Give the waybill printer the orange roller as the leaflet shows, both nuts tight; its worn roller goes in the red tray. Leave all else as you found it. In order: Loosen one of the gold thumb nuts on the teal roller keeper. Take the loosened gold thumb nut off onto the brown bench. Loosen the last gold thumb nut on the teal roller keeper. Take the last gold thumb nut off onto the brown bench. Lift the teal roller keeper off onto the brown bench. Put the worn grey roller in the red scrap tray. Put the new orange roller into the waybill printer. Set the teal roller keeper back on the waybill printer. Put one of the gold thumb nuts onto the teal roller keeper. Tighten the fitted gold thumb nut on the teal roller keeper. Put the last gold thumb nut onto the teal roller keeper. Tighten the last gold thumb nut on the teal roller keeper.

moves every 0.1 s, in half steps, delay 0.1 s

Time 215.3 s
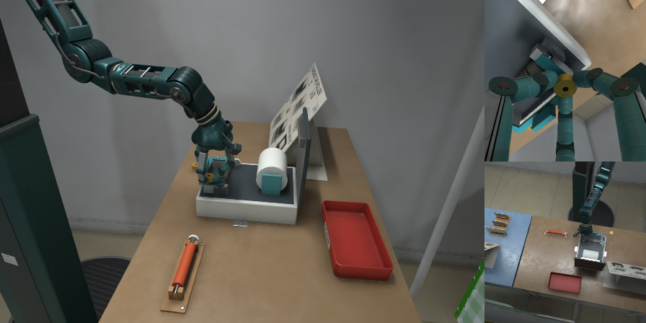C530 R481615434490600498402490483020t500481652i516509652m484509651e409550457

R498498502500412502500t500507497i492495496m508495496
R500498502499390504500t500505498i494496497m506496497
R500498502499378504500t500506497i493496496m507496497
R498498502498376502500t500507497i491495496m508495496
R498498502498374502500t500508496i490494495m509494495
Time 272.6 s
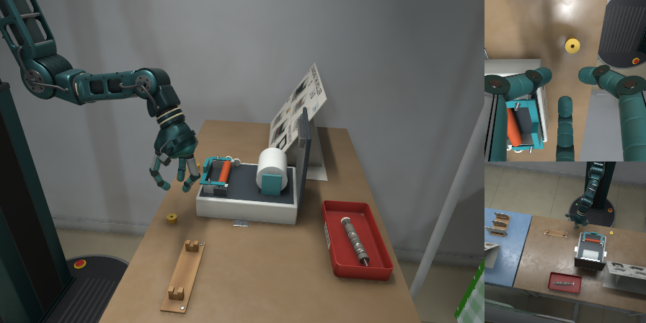C530 R462616423495600504418494557036t500474652i523513653m477513653e388557449

R481576488
R491550493
R496522498
hold
hold
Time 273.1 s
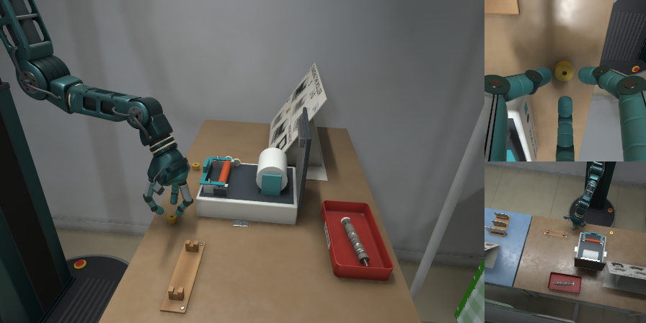C530 R458629421495600504417494556036t500474652i523513653m477513653e385558448

hold
R500502500
R500516500
R500530500
R500532500
R500526500
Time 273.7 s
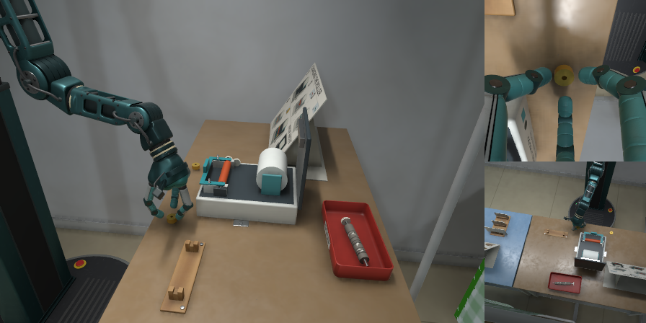C530 R458633421495600504417494556036t500474652i523513653m477513653e386558448

R500520500
R500516500
hold
hold
R500500500
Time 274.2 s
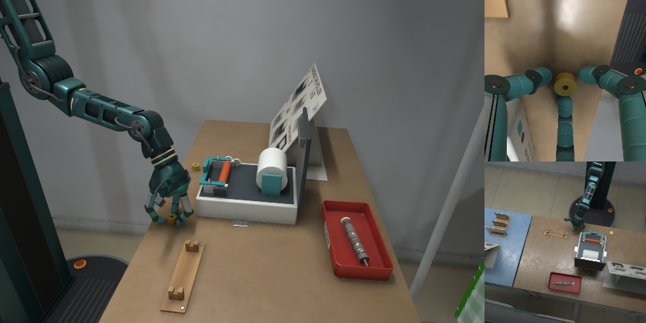C530 R458637421495600503417494556036t500474652i523513653m477513653e387557448

hold
Rt500502501i497498500m503498500
Rt500508501i495497500m505497500
Rt500505500
Rt500506500i495497500m505497500
Rt500503499i497498499m503498499
Rt500506498i493496497m507496497
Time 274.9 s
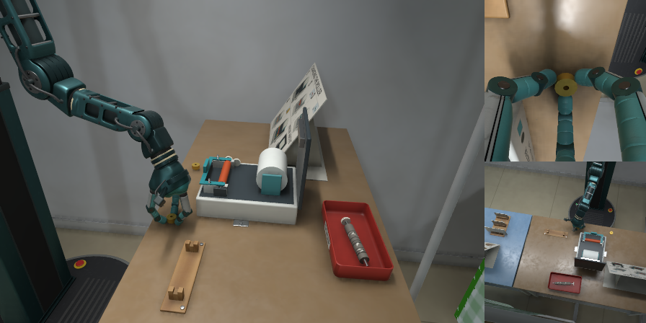C530 R458637421495600503417494556023t500480653i518510653m483510653e387557448

Rt500508496i491495495m509495495
hold
R500496500t500508497i491495496m509495496
R500482500
R500464500
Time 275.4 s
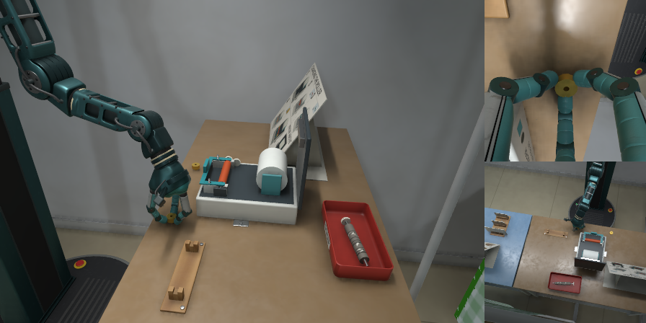C530 R458637421495600503417494556020t500482652i516510652m484509652e387557448

R500438500
R502416500
R508402503500498500500
R515404510500496500500t500508496i489494495m510494495
R539424523500490500500t500509496i488493494m511494494
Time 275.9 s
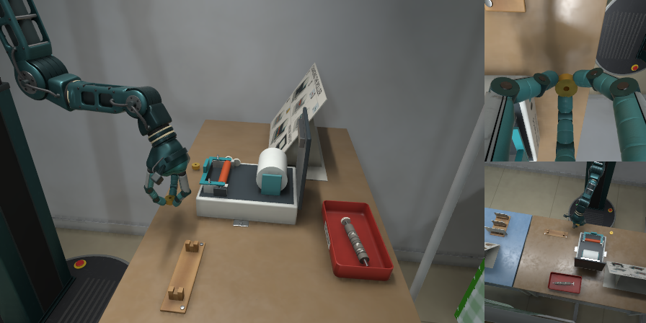C530 R459621421495600503417494556020t500482652i517510652m484509652e384558449

R566450539500484502500t500510496m512493494
R585478547500482502500
R587496549502482500500t500508497i489494495m510495496
R571508541502484500500t500509496i488493494m511494495
R549512530500488500500t500510495m512494494
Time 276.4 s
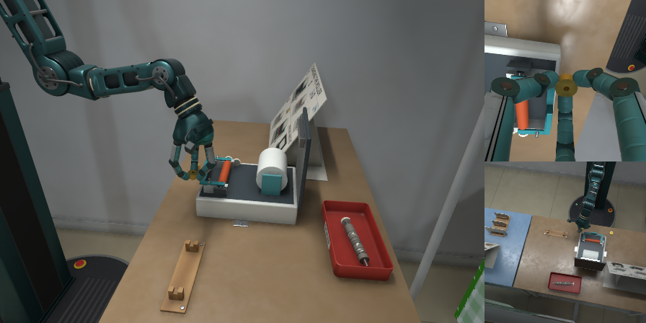C530 R475610430495600502411494545020t500482652i516509652m484509652e397554449

R524508515
hold
hold
Rt500507497i491495496m508496496
Rm508496496
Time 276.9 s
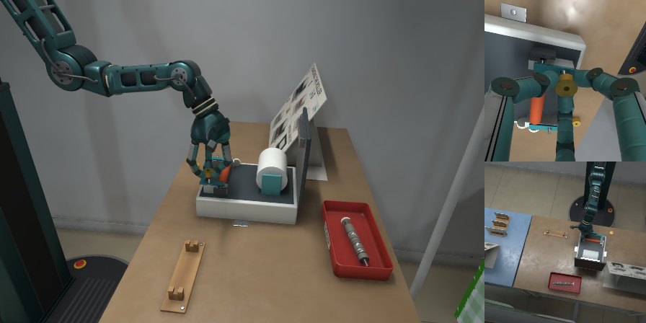C530 R481611434494600502409494540019t500482652i516509652m484509652e403552449

R502504498m508496496
R504506497t500507497
R502508498
R502508500
R500510500
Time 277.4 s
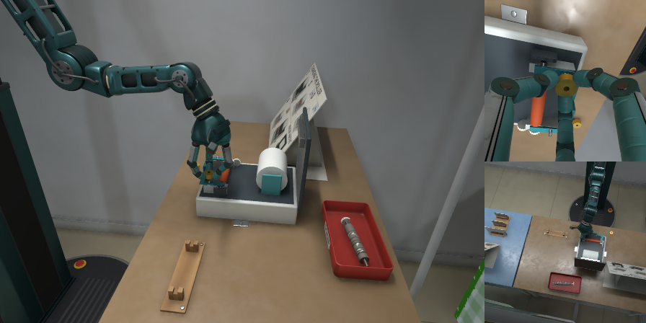C530 R482612434494600502409494540020t500482652i516510652m484509652e403552449

R500510500
R500510500
R500508500500500498500
hold
R500502498m509496496
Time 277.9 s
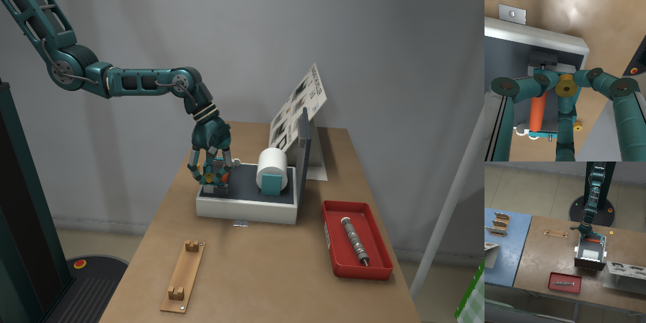C530 R482615434495600502409494540020t500482652i516510652m484509652e403552449

Ri490495495m510495495
Ri490495496m510496496
R500502498500504500500t500509496i489494494m511495494
R500502498500526500500t500510496i487493494m513494494
R500502498502554502500i487494494m513494494
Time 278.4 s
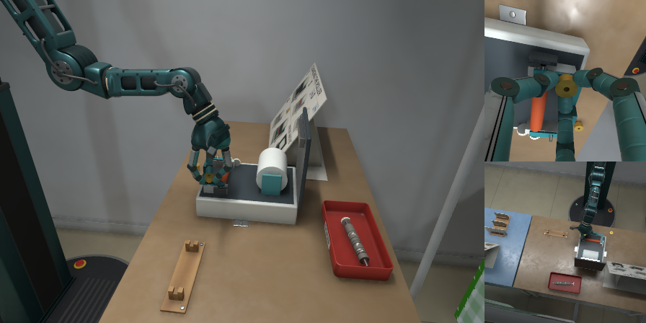C530 R482615434495600503410495542020t500482652i516509652m484509652e403552449

R498502500502584502500i488494494m513494494
R498502500502608502500i488494494m513494494
R498502500502618502500i488494494m513494494
R500502500502622502500i488494494m513494494
R500502500502620500500i488494494m513494494
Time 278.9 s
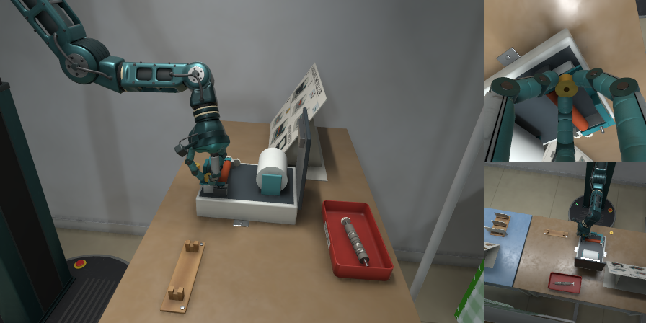C530 R481615434499600508471492595019t500483652i516509652m484509652e410548451

R500502502504620501500i488494494m513495494
R500502502506620499500i487494494m512495494
R500502502506622499500i487494494m512495494
R501502504504622499500i487494494m512495494
R501502504504622499500i487494494m512495494
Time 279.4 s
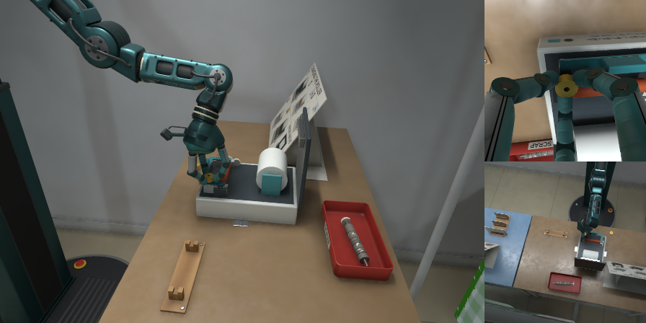C530 R481615434508599507570489571019t500483652i516509652m484509652e424538449

R501502504504620499500i487494494m512495494
R503502504504620499500i487494494m512495494
R504502502502622498500i487494494m513495494
R504502502502620498500i487494494m513495494
R504502501502622498500i487494494m513495494
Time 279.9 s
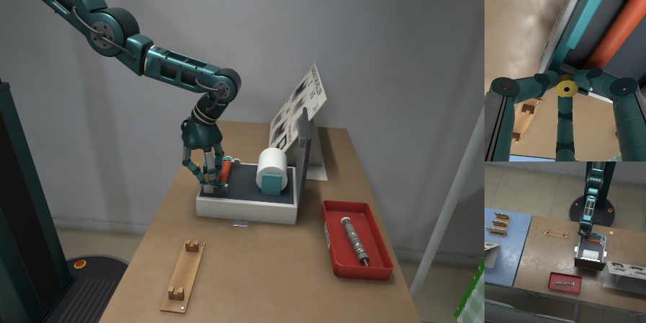C530 R481615434511599495596488474019t500483652i516509652m484509652e431531443

R506502501504622499500i487494494m513495494
R504502499504622499500i487494494m513495494
R504502499504622497500i487494494m512495494
R504502499504624497500t500510495i487494494m512495494
R504502497506622497500i487494494m512496494
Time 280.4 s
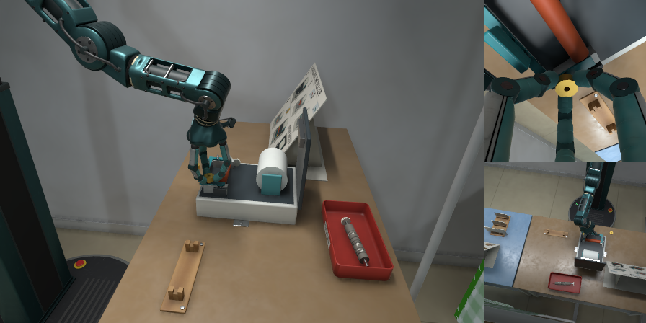C530 R481615435501599489514489402019t500482652i516509652m485509652e421540440

R502502496506622497500i487494494m512496495
R502502496504622497500i487494494m512496495
R501502496502622496500i487494494m512496495
R498502498501620494500i487495494m512496494
R498502498501602494500i488495494m512496494
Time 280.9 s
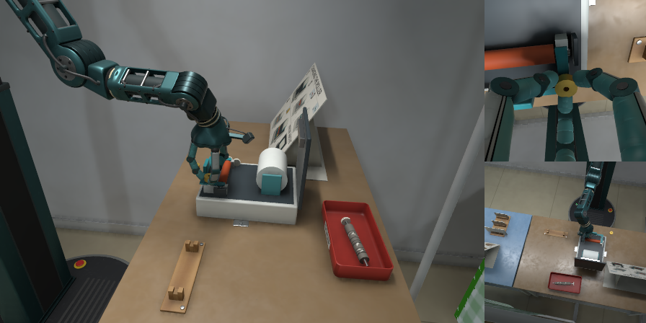C530 R481615434494600496427492432019t500482652i516509652m484509652e410548442

R498500498501576496500i488495494m512496494
R500500498500544498500i487495494m512496495
Ri488495494m512496494
R498500500i488495494m512496494
Ri488495494m512496494
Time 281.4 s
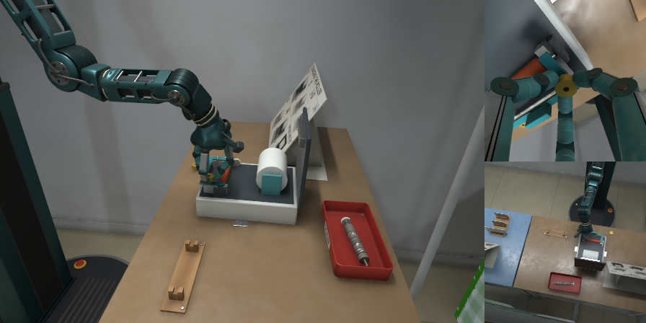C530 R482615434494600499404494472019t500482652i516509652m484509652e404551445

Rt500508497i491496496m509497496
R498500500498496500500t500503499i497499499m503499499
R498500502498488500500t500499500i501500500m499500500
R498500502500464500500t500499500m499501500
R498500500500438500500t500498500i501501500m498501500
R500498500500410500500t500498499i502501499m497501500
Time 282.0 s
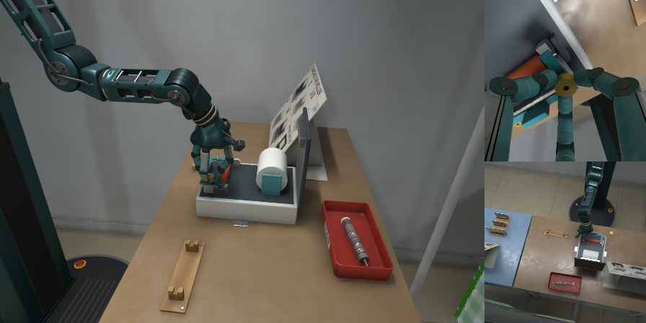C530 R481615434494600497408493462023t500480653i518510652m484509652e404551445

R502498500500392500500t500496499i504502499m496502500
R504498501498382502500i503502500
R502498500498380502500t500498500
R502498500496380501500
R500498500496382499500m499501500
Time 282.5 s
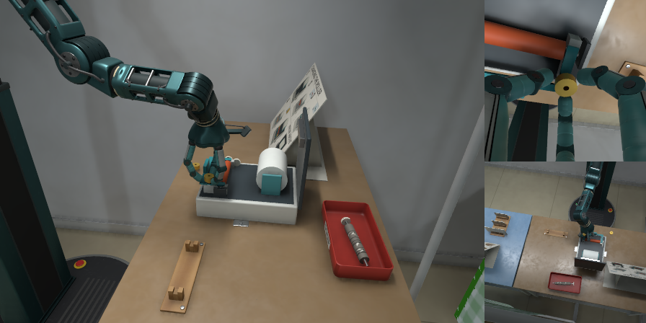C530 R481615434498600491475491404031t500476652i521512652m480512652e415544440

R500498502496380499500
R498500500498382500500t500499500
R500500498498382500500
R500500500498382500500
R500498500498382500500
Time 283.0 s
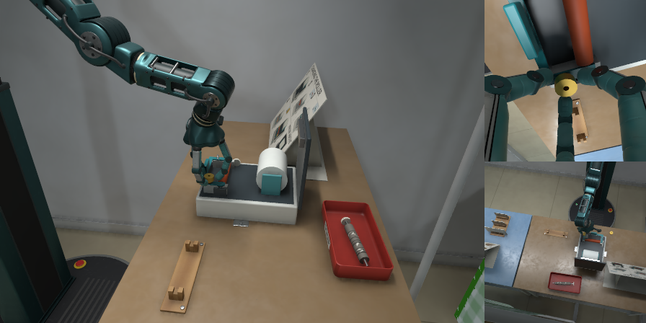C530 R481615434509599492571488430033t500475652i521512652m479512652e428534440

R498498500498380500500
R498498500500380500500
R500500500500380502500
R502500498498382502500
R502500500496382501500
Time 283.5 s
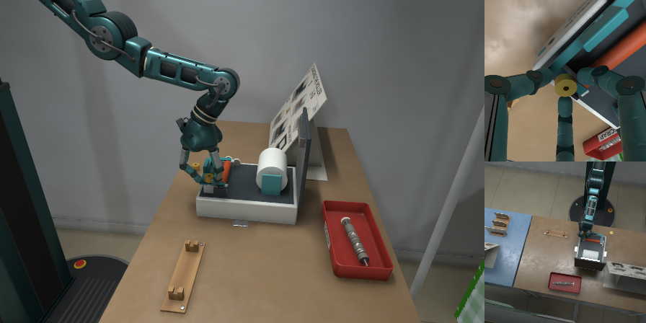C530 R481615434512599504595487527033t500475652i521512652m479512652e429533445

R502502500496382501500
R502500502496380501500
R500500500496380501500
R500500502494380499500
R500500500494382499500
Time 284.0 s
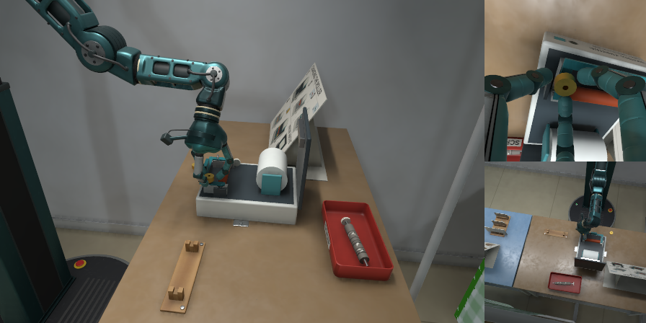C530 R481615434501600509513491599033t500475652i521512652m479512652e417544451

R500500502496382499500
R500502500498380498500
R498502500498384498500
R498502500498402498500
R500502500500426498500
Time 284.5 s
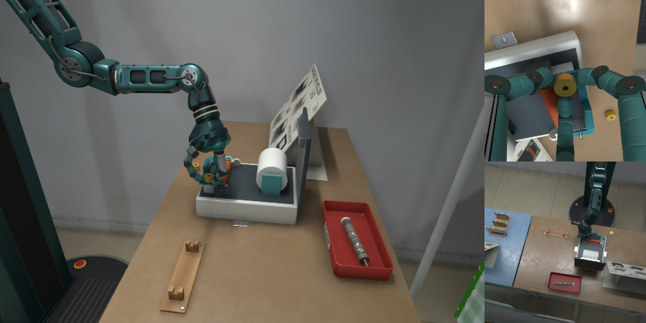C530 R481615434495600505428493569033t500475652i521512652m479512652e406551450

R500502498500458498500
hold
hold
hold
hold
hold
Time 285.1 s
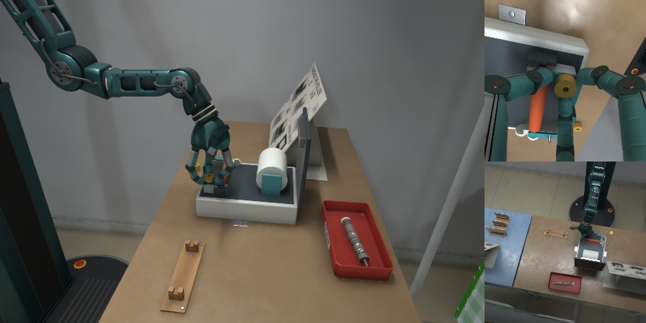C530 R481615434495600502409495540033t500475652i521512652m479512652e403552449

R498500502
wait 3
Rt500504500i496498500m503498500
hold
Ri496498500m503498500
Rt500504500i496498500m504498500
